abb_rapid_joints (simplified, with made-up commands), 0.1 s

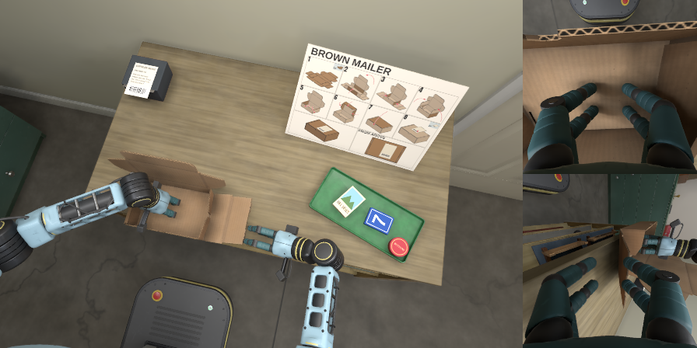R joints 7 47 -15 76 109 -79 -102, 426 -272 881, 8 85 -53, 0 53 85, 35, tips 19 -25 131, 19 26 131, -19 25 131, -19 -25 131. L joints 45 10 -67 74 45 -88 -37, 460 19 838, 0 0 -100, 4 100 0, 33, tips 18 24 131, 19 -25 131, -19 -24 131, -19 27 131. Torso joints 784. Base. Camera 342 -308 1840, 27 6 -96, 21 -98 0
T_ROB_R: MoveAbsJ [6.5,47.5,-14.7,76.1,109.0,-79.1,-101.9], v10, fine, tool0;
T_ROB_R: g_MoveTo 34.8;
T_ROB_R: Set_thumb [18.5,-25.4,131.0];
T_ROB_R: Set_index [18.6,25.5,131.1];
T_ROB_R: Set_middle [-18.6,25.2,130.9];
T_ROB_R: Set_ring [-18.6,-25.3,130.9];
T_ROB_L: MoveAbsJ [45.3,10.3,-67.1,74.5,44.7,-88.2,-36.6], v10, fine, tool0;
T_ROB_L: g_MoveTo 32.8;
T_ROB_L: Set_thumb [18.5,23.6,131.2];
T_ROB_L: Set_index [18.6,-25.4,131.3];
T_ROB_L: Set_middle [-18.6,-24.5,131.2];
T_ROB_L: Set_ring [-18.6,26.8,131.4];
Set_torso [783.8];
Set_base [0.0,0.0,0.0];

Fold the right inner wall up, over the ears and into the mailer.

T_ROB_R: MoveAbsJ [15.5,45.1,-19.6,68.4,104.6,-82.1,-100.7], v400, fine, tool0;
T_ROB_R: g_MoveTo 35.0;
T_ROB_R: Set_index [18.6,25.8,131.3];
T_ROB_R: Set_middle [-18.6,25.3,130.9];
T_ROB_R: Set_ring [-18.6,-25.4,130.9];
T_ROB_L: MoveAbsJ [44.7,10.4,-67.5,73.8,44.5,-87.1,-37.0], v40, fine, tool0;
T_ROB_L: g_MoveTo 29.5;
T_ROB_L: Set_thumb [17.6,22.2,131.2];
T_ROB_L: Set_index [18.6,-23.8,131.3];
T_ROB_L: Set_middle [-18.6,-25.2,130.9];
T_ROB_L: Set_ring [-18.6,25.2,131.2];
Set_base [0.1,0.0,0.0];
